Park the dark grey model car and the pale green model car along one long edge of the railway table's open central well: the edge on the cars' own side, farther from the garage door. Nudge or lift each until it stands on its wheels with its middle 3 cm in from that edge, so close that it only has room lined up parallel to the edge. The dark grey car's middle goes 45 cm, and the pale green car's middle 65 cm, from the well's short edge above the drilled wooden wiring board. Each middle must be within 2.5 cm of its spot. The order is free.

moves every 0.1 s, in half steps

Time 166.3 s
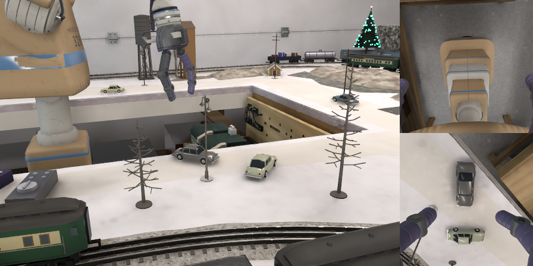C518 R490538452515598491549500587066t500459646i500541647e451442419 L466503547500600500528500404126t500575646i500426647e411430578

R497540500e500538506 L496542502e501544499
R496538502e500536506 L496538502e501542499
R497528503e496532504 L496528502e498540496
R497512500e493520505 L496512502e497528494
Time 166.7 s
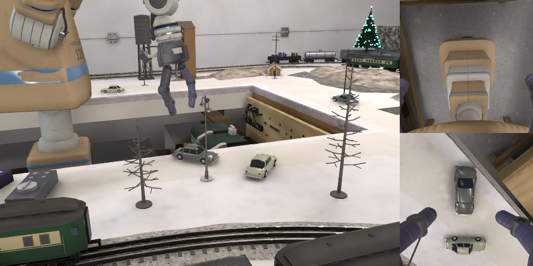C518 R490546452516598491549500587066t500459646i500541647e450449420 L466511547500600500528500404126t500575646i500426647e410438578

Le498512496
hold
R497498503
hold
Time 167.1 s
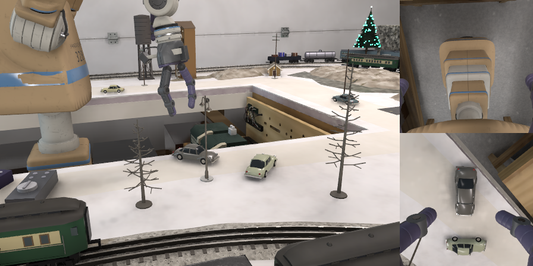C518 R490546452515598491549500587066t500458646i500541647e449450421 L466510547500600500528500404126t500575646i500426647e409439578

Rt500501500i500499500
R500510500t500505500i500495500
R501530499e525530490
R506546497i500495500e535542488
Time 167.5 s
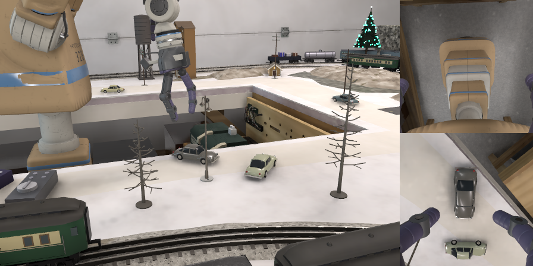C518 R491550452515598492548500587058t500463646i500537647e451452420 L466510547500600500528500404126t500575646i500426647e410439578

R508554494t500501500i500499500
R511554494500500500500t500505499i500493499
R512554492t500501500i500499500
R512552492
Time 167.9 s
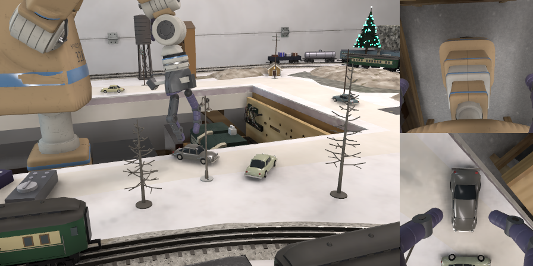C518 R494562450515599491548500587051t500465646i500533646e458460420 L466510547500600500528500404126t500575646i500426647e409439578

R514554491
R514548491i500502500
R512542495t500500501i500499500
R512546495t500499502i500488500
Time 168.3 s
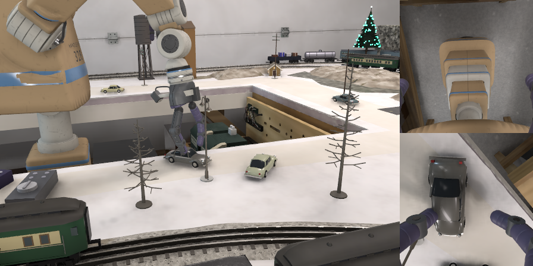C518 R496570448514598489549503587059t500458645i500534647e463464422 L465510547500600500528500404126t500575646i500426647e410439578

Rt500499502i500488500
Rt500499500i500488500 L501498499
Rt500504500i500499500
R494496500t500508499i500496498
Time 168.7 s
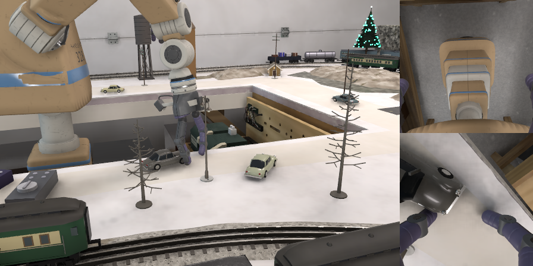C518 R498573448515598492548500587048t500460646i500525646e464467421 L466511547500600500528500404126t500575646i500426647e410439578

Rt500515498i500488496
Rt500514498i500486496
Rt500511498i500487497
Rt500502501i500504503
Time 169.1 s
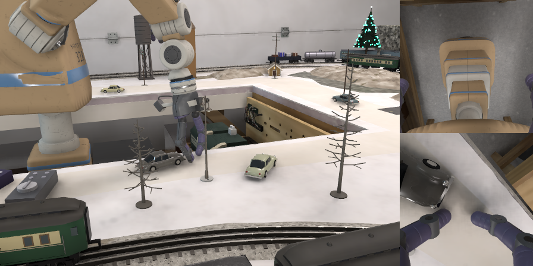C518 R498574448515598492548500587019t500476644i500511642e464467421 L466511547500600500528500404126t500575646i500426647e409439578

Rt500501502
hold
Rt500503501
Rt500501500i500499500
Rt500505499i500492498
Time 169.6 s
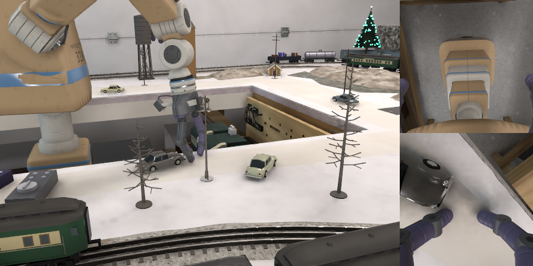C518 R497573448515598492548500587026t500477646i500519646e464467421 L466510547500600500528500404126t500575646i500426647e409439578

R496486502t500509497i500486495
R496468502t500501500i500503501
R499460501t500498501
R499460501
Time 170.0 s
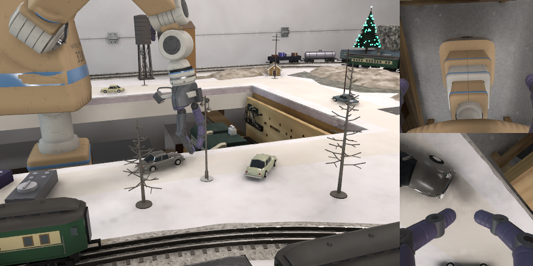C518 R498568448515598492548500587022t500480646i500518646e462464420 L466510547500600500528500404126t500575646i500426647e409439578

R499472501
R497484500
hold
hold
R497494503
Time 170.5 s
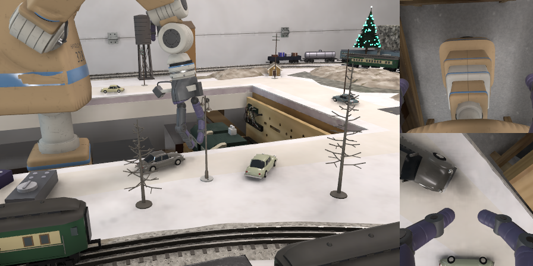C518 R497565448515598492548500587025t500479646i500520647e460463420 L466511547500600500528500404126t500575646i500426647e410439578

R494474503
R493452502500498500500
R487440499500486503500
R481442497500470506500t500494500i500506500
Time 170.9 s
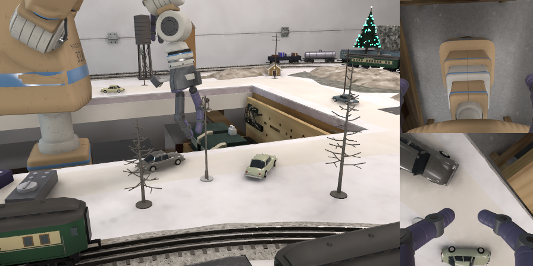C518 R496557448515599492545500589025t500479646i500520647e456459418 L466511547500600500528500404126t500575646i500426647e409439578

R471468487499448510500t500482500i500518500
R462496479498430511500t500481500i500520500
R446500473499420513500t500486500
R435490468499420513500
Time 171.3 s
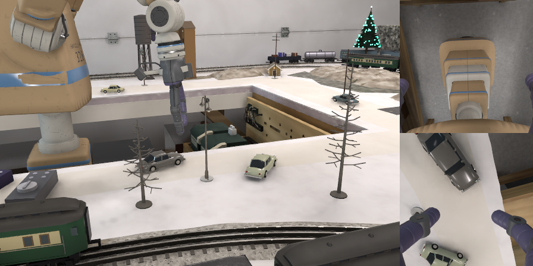C518 R489554444510600498499502600061t500461646i500538647e448459410 L466511547500600500528500404126t500575646i500426647e410439578

R430482467499422513500
R436480469498430511500i500501500
R456486477496446510500
R475492486498464509500
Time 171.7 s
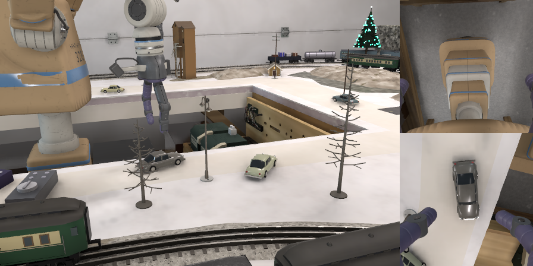C518 R476551437502600501451500587066t500459646i500541647e438461402 L466510547500600500528500404126t500575646i500426647e410439578

R487496494497482506500
R494496497499494501500
hold
hold
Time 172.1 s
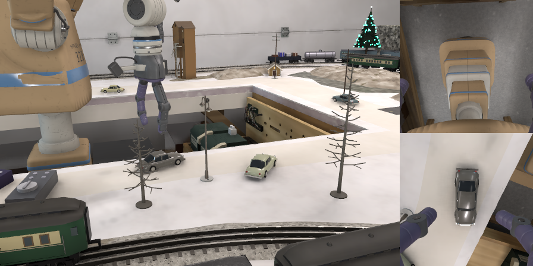C518 R475551436500600500444500583066t500459646i500541647e437461402 L466511547500600500528500404126t500575646i500426647e410439578

R500518506t500505500i500495500
R505538507
R506550505i500495500
R506556508t500504499i500494499
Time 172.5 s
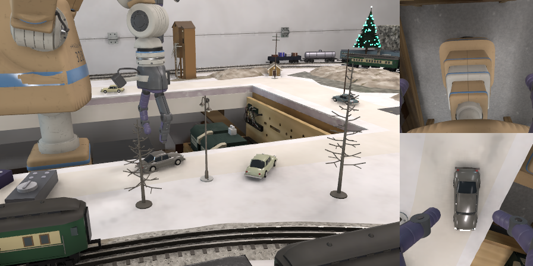C518 R476558437499600500444500583057t500463646i500537647e442464403 L466511547500600500528500404126t500575646i500426647e410439578

R506558508t500501500i500499500
R505554507
R505548507
R503536506501498499500
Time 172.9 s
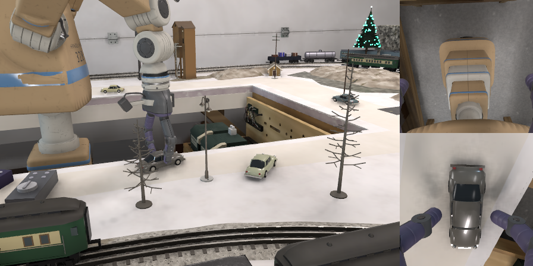C518 R478570438499600500444500583055t500464646i500535647e449469404 L466511547500600500528500404126t500575646i500426647e410439578

R500520503
hold
R499496501499500499500
Rt500506500i500494500
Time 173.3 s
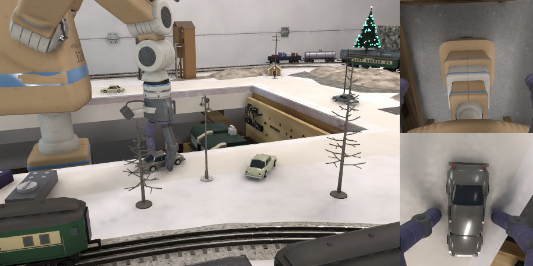C518 R478573439500600500443500582055t500464646i500535647e451470405 L466511547500600500528500404126t500575646i500426647e409439578

Rt500512500i500488500
Rt500512500i500488500
Rt500502500i500498500
Rt500503499i500494498
Rt500507497i500487496
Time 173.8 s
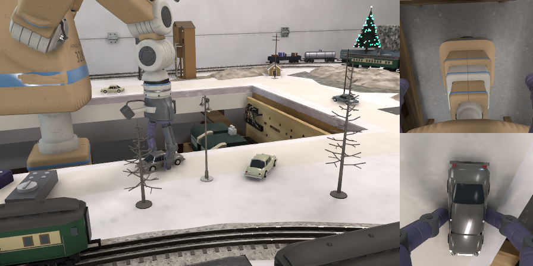C518 R478573439500600500443500582038t500473646i500527647e451470405 L466511547500600500528500404126t500575646i500426647e410439578

R496494502t500511497i500483495
R496478502t500510497i500485496
R497462500t500512497i500484495
R499458501
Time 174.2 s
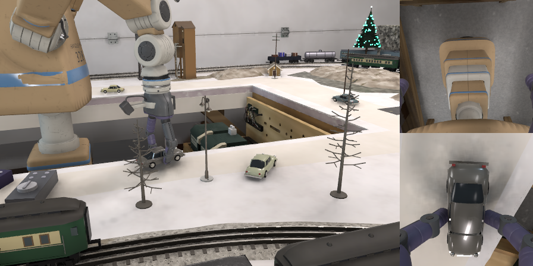C518 R478570439500600500443500582035t500474646i500525646e449469404 L466511547500600500528500404126t500575646i500426647e410439578

R497462503
R497476503
R497488500
hold
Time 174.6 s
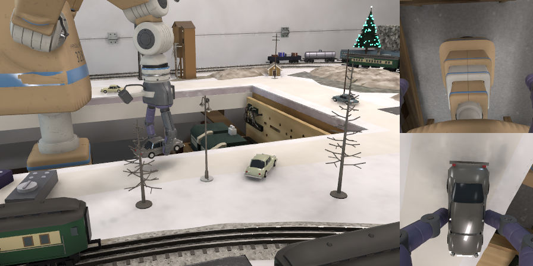C518 R478565439500600500443500582034t500474646i500525646e447466404 L466511547500600500528500404126t500575646i500426647e410439578

hold
R518498513500504500500
R541496523500510500500
R561496534500514500500
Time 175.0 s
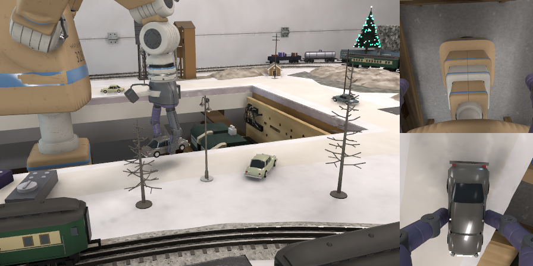C518 R482565441500600500446500584034t500474646i500525646e451465408 L466511547500600500528500404126t500575646i500426647e410439578

R576496542500516500500
R583498545501518499500
R586496548501520499500
R584496547501520499500
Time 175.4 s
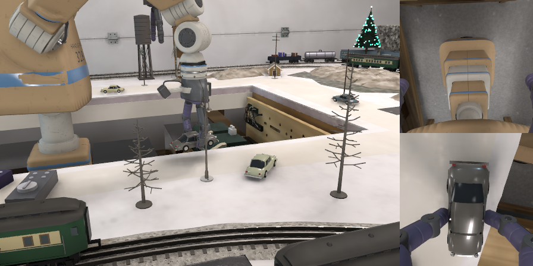C518 R500565450499600500458500591034t500474646i500525646e463464422 L466511547500600500528500404126t500575646i500426647e409439578

R582496544500518497500
R568502538500516497500
R557508533500514497500
R536518519500508497500
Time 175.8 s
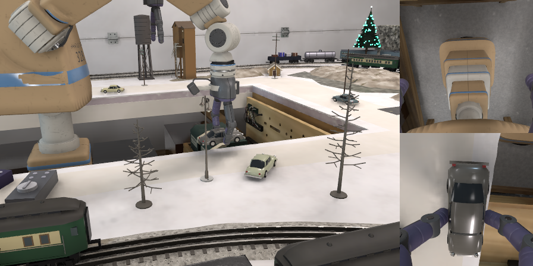C518 R516567458499600500469500595034t500475646i500525646e472467436 L466511547500600500528500404126t500575646i500426647e409439578

R519526512501504499500
R506526505
R500522503
R497512500
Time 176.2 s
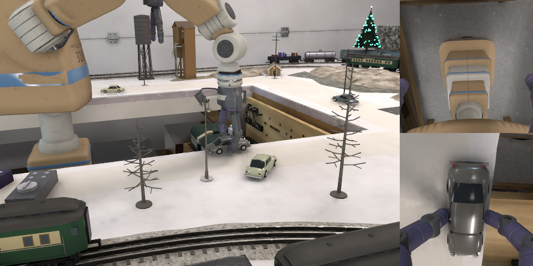C518 R519573460499600501471499596034t500474646i500525646e475472439 L466511547500600500528500404126t500575646i500426647e409439578

R497502500t500508498i500488497
Rt500503499i500496499
R497496500t500499500i500501500
Rt500497500i500503500
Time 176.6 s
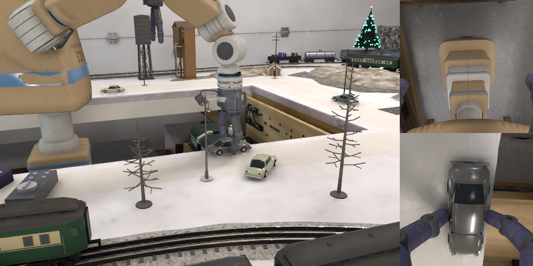C518 R519573459500600501471499596037t500473646i500527647e475472439 L466511547500600500528500404126t500575646i500426647e409439578

Rt500495500i500504500
Rt500487500i500512500
Rt500490500i500510500
Ri500507500
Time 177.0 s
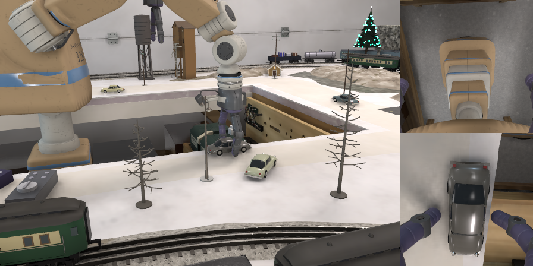C518 R519573459500600501471499596058t500462646i500537647e475472439 L466511547500600500528500404126t500575646i500426647e409439578

hold
R496492502
R496474502
R497450500e493484499
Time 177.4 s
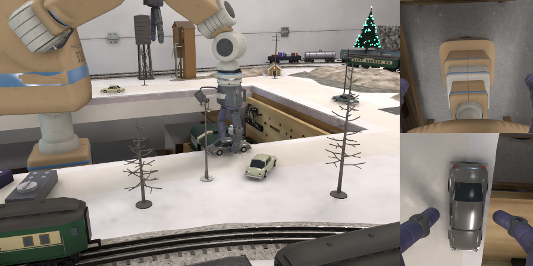C518 R519570459500600501471499596060t500462646i500538647e474471438 L466511547500600500528500404126t500575646i500426647e409439578

R501432493499498501500e490480499
R507426480500492503500t500497500i500503500e492480500
R523436451503478506500e500496503
R539450422505464507500i500503500e513522506
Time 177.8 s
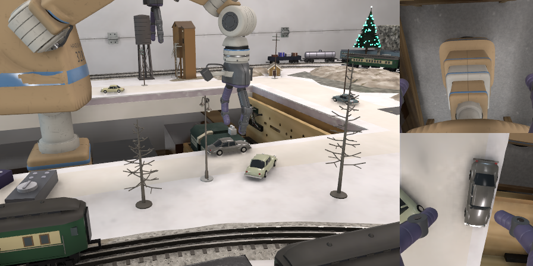C518 R522556452497600502460497592064t500459646i500540647e472467437 L466510547500600500528500404126t500575646i500426647e409439578

R545460409508448497500e510526492
R541466410512440484500e494508473
R525478407513436480500
R508488408510438480500
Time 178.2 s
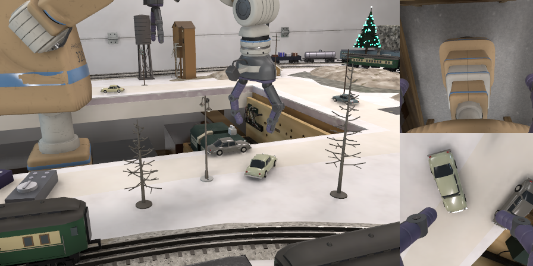C518 R530551432504599511425495566065t500459646i500541647e471469431 L466511547500600500528500404126t500575646i500426647e409439578

R496498427508450483500
R493502451504466487500
R493500475501482493500
R495498493499494499500
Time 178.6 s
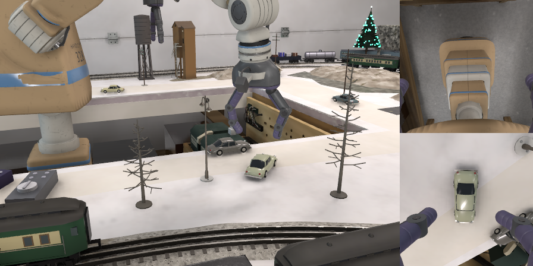C518 R530552423508598516412499548065t500459646i500541647e467470423 L466511547500600500528500404126t500575646i500426647e409439578

L497498503
hold
R497500503t500505500i500495500
R500516508
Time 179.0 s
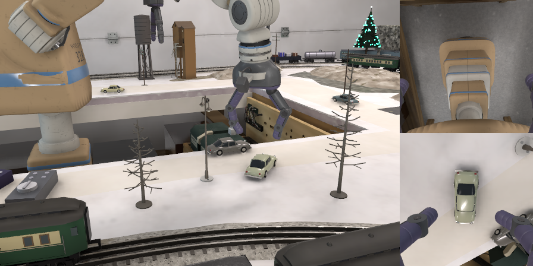C518 R530552423508599515412500548062t500461646i500539647e467470423 L466511547500600500528500404126t500575646i500426647e409439578

R504534514t500502500i500497500
R505546518t500506499i500491499
R507552519t500503500i500496500
R507554519t500507499i500490498
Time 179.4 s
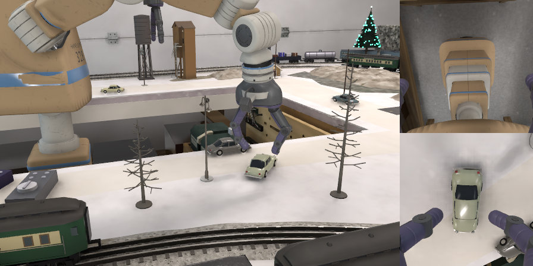C518 R532563426507599515412499548050t500466645i500532646e470475424 L467511547500600500528500404126t500575646i500426647e409439578

R505552521t500498501i500503501
R505544518
R504536514i500506501
R500520508
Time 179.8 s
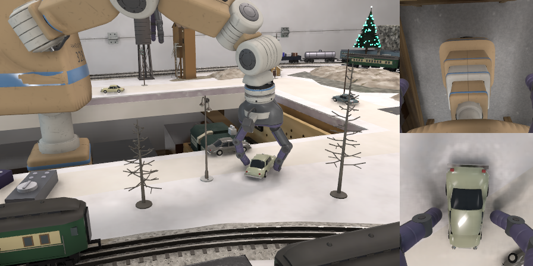C518 R534573429507599515412499548054t500464646i500535647e473481426 L467511547500600500528500404126t500575646i500426647e409439578

hold
hold
Rt500506500i500494500
Rt500512500i500488500
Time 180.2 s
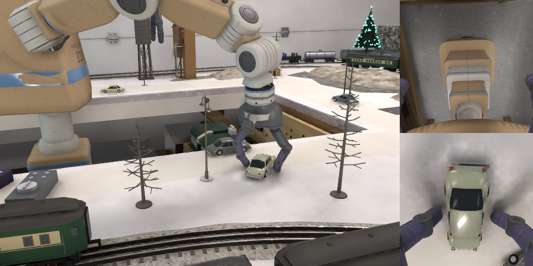C518 R534573430508599515412500548050t500467646i500533647e473482426 L466511547500600500528500404126t500575646i500426647e409439578

Rt500513500i500488500
Rt500502499i500498499
Rt500504498i500494498
Rt500508497i500487496
R496494502t500511497i500484496
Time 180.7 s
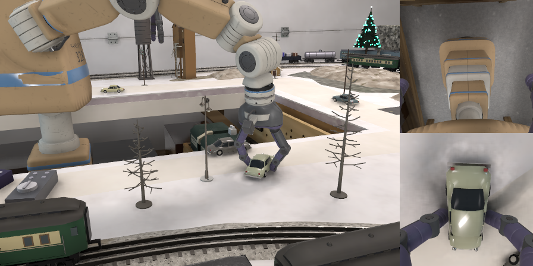C518 R534573430508599515412499548035t500474646i500526646e473482426 L467511547500600500528500404126t500575646i500426647e409439578

R496478502
R497462500t500511497i500485496
R497456503i500485496
R497460503
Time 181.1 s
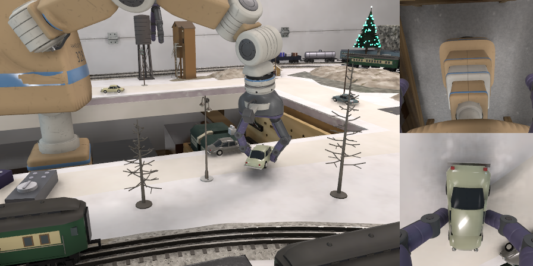C518 R534567430508599515412500548035t500475646i500526646e472479426 L466511547500600500528500404126t500575646i500426647e409439578

R496472502
hold
hold
hold
R492492509500486500500
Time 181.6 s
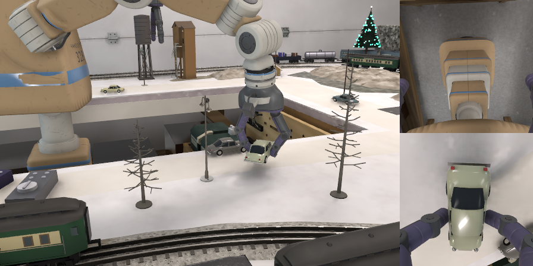C518 R534565430508599515412500548035t500475646i500526646e472477426 L467511547500600500528500404126t500575646i500426647e409439578

R487486518500470500500
R480482525500456500500
R476480530500448500500
R473480530500444500500
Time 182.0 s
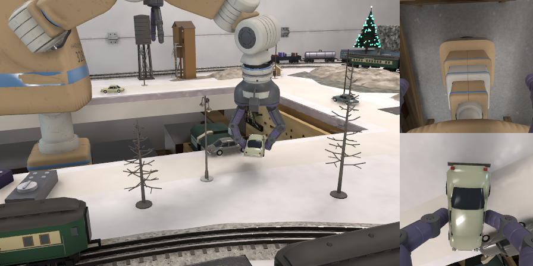C518 R531563434503599517402499521035t500475646i500526646e471473428 L466511547500600500528500404126t500575646i500426647e409439578

R472482531501444499500
R472484531501444499500
R469484528500442500500
R467486527500444500500
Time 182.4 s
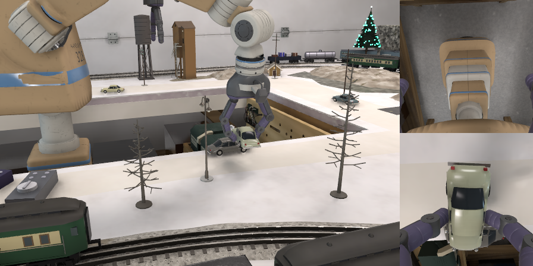C518 R525560440496598517402500479035t500475646i500526646e470468431 L466511547500600500528500404126t500575646i500426647e409439578

R465490530500444500500e499486516
R462492527500444500500e501488514
R459494525500444500500e499490510
R454498524500444500500e497496500
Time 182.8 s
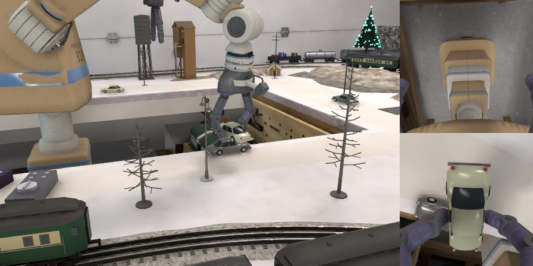C518 R517559446490598514420500440035t500475646i500526646e469464433 L467511547500600500528500404126t500575646i500426647e410439578

R447502522500444500500e497500492
R440502516501444501500e493500483
R432504509500442503500e489502476
R427506504499444501500e486504471
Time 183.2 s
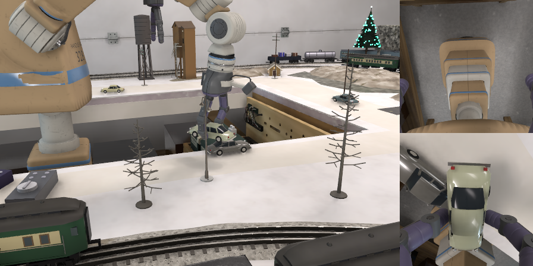C518 R505560449485598509451500413034t500475646i500526646e466463428 L466511547500600500528500404126t500575646i500426647e410439578

R422506502500444500500e481500467
R418506498500444500500
R415506493500444500500
R412506490499446501500
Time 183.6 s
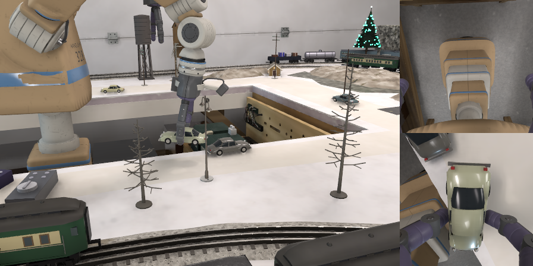C518 R488563448483599502492500400034t500475646i500526646e460461421 L466511547500600500528500404126t500575646i500426647e410439578

R416508489500452503500
R427512491501458501500
R440518492500466500500
R459524495499478501500
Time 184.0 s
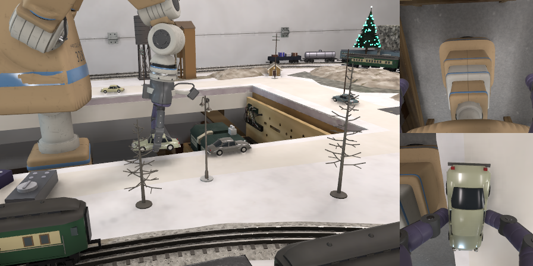C518 R473566445483599496523500403034t500475646i500526646e456461416 L466511547500600500528500404126t500575646i500426647e410439578

R477528498499488501500
R489528501
R494522500
R497512500
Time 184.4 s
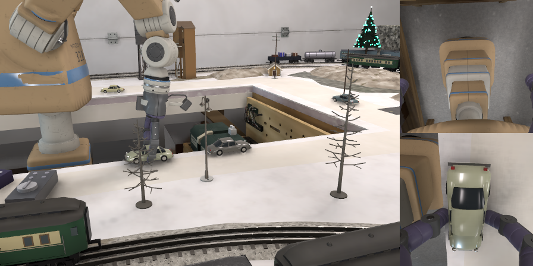C518 R470572445483598495529500404034t500475646i500526646e459464417 L467511547500600500528500404126t500575646i500426647e410439578

Rt500508498i500488497
R499496501t500503499i500496499
R499494501t500499500i500501500
Rt500497500i500503500
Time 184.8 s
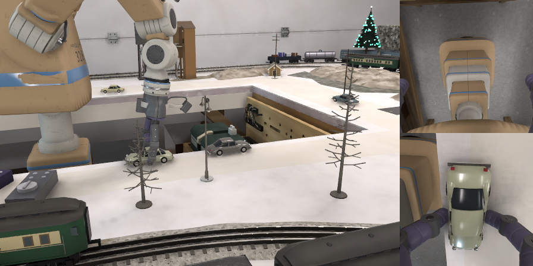C518 R470573445483598495528500404036t500474646i500527646e459464417 L466511547500600500528500404126t500575646i500426647e410439578

Rt500495500i500505500
Rt500487500i500512500
Rt500490500i500510500
Ri500507500
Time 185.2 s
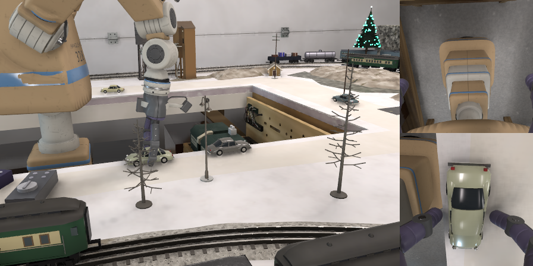C518 R470573445483598495528500404056t500463646i500536647e459464417 L466511547500600500528500404126t500575646i500426647e410439578

Ri500502500
R499492501
R500470503
R500446503t500494500i500506500
